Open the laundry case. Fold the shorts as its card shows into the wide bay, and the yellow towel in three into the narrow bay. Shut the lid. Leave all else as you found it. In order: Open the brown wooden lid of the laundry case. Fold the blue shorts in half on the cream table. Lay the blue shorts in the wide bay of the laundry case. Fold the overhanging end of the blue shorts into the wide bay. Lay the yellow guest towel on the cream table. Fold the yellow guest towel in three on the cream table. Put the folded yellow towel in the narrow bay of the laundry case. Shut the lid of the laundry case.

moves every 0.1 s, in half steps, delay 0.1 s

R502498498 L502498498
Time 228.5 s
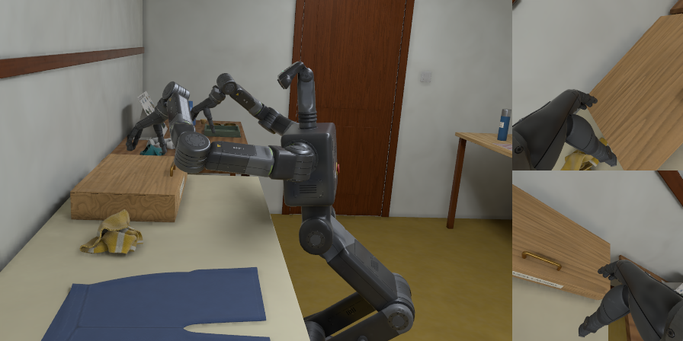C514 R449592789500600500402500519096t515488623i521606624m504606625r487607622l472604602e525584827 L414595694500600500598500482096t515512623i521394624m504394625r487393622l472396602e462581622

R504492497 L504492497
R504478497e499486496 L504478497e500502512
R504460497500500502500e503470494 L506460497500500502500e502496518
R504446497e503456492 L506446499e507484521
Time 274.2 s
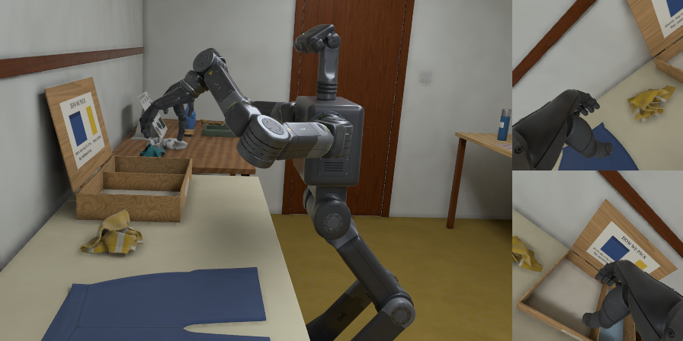C514 R440564708491600500401491492070t515504624i521589625m504589626r487590622l472592608e495567765 L448564592492600499599508508070t515496624i521411626m504411625r487410621l472409608e515555535

B472558500
B471561501
B469564501
B468566500
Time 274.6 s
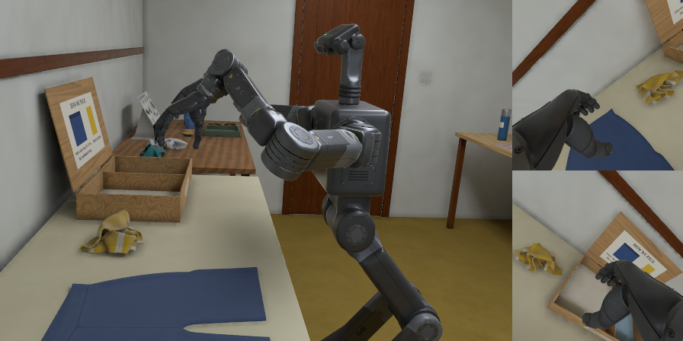C514 R454564683491600500401491492070t515504624i521589625m504589626r487590622l472592608e509567740 L463564567492600499599508508070t515496624i521411626m504411625r487410621l473409608e530555510

B468567500
B468566501
B468566501
B468567500
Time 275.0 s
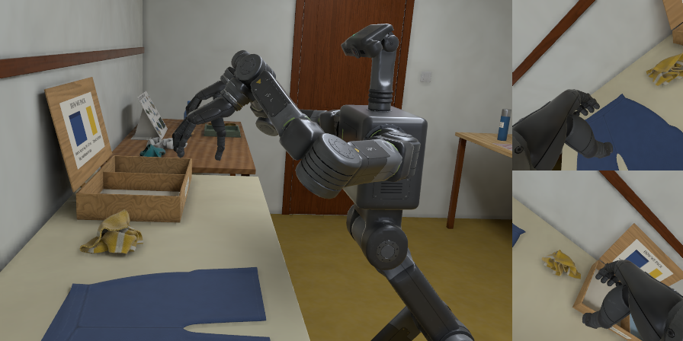C514 R470564655491600500401491492070t515504624i521589625m504589626r487590622l472592608e525567712 L479564538492600499599508508070t515496624i521411626m504411625r487410621l472409608e546555482

B469566500
B469565500
L504498497 B470563501
B470562501
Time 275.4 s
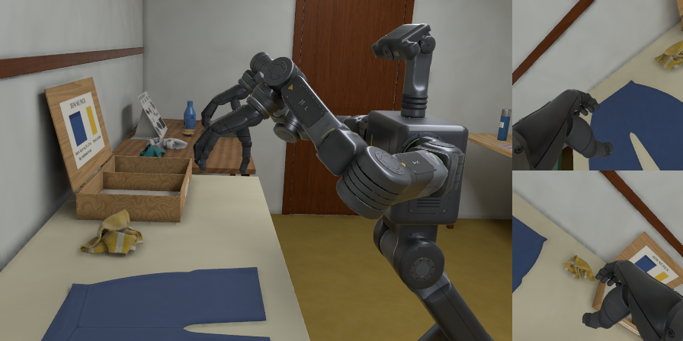C514 R485564628491600500401491492070t515504624i521589625m504589626r487590622l472592608e541567685 L494564511492600499599508508070t515496624i521411626m504411625r487410621l473409608e561555455

B472559500
B474555500
B475552500
B476548500
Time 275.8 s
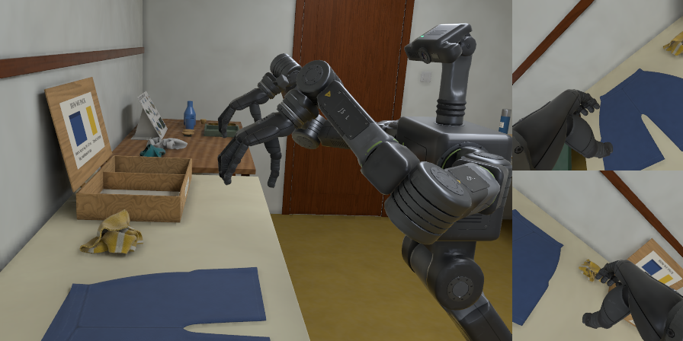C514 R499564604491600500401491492070t515504624i521589625m504589626r487590622l472592608e554567662 L508564487492600499599508508070t515496624i521411626m504411625r487410621l472409608e575555432

B478544500
B481541501
B483536501
B486530500
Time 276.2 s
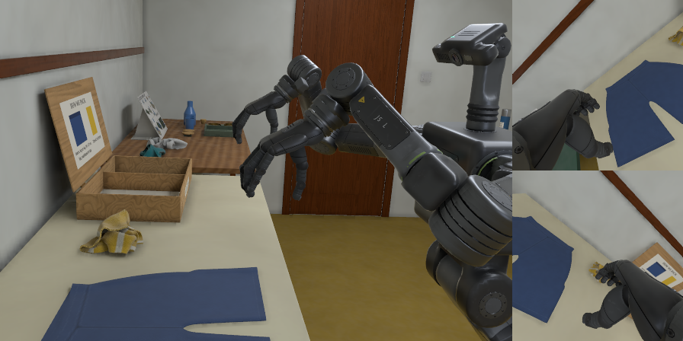C514 R509564587491600500401491492070t515504624i521589625m504589626r487590622l472592608e564567645 L518564470492600499599508508070t515496624i521411626m504411625r487410621l472409608e585555415

B488526500
B490520500
B493514500
B496509500
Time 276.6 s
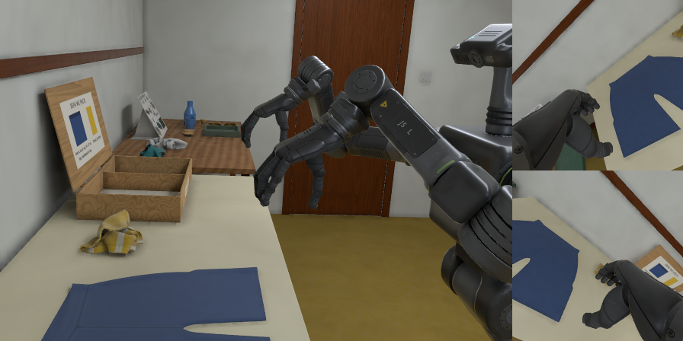C514 R514564578491600500401491492070t515504624i521589625m504589626r487590622l472592608e569567636 L523564461492600499599508508070t515496624i521411626m504411625r487410621l472409608e590555406

hold
hold
hold
hold
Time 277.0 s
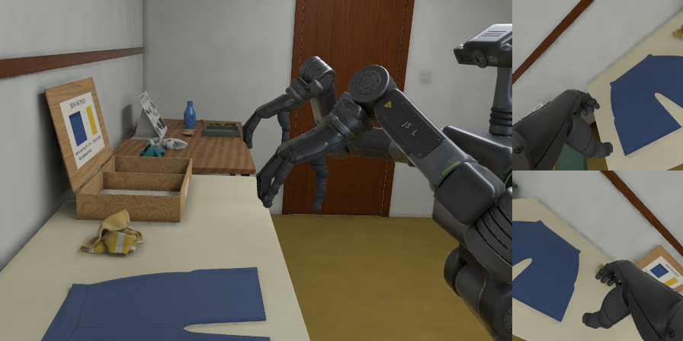C514 R514564578491600500401491492070t515504624i521589625m504589626r487590622l472592608e569567635 L523564461492600499599508508070t515496624i521411626m504411625r487410621l473409608e591555405

hold
hold
hold
hold
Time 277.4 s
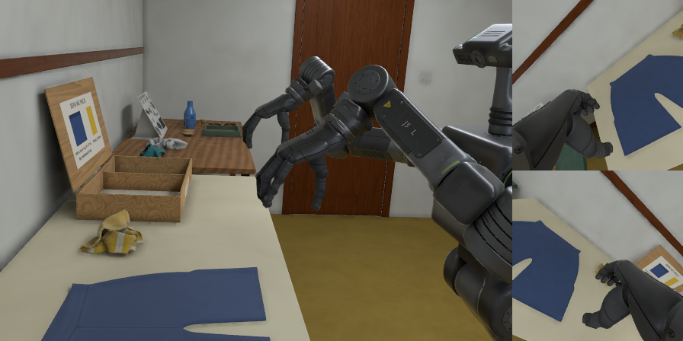C514 R514564578491600500401491492070t515504624i521589625m504589626r487590622l472592608e569567635 L523564461492600499599508508070t515496624i521411626m504411625r487410621l472409608e591555405

hold
hold
B504497506
B511493518
B519487531
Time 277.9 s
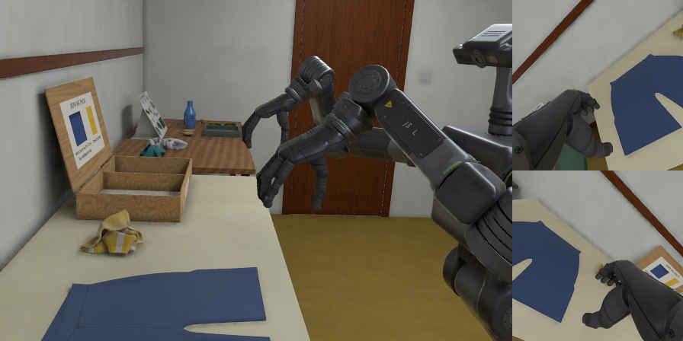C514 R512563576491600500401491490070t515504624i521589625m504589626r487590622l472592608e565567635 L524564459491600499599509510070t515496624i521411626m504411625r487410621l473409608e591555405

B526483543
B532479553
B537476561
B542473569
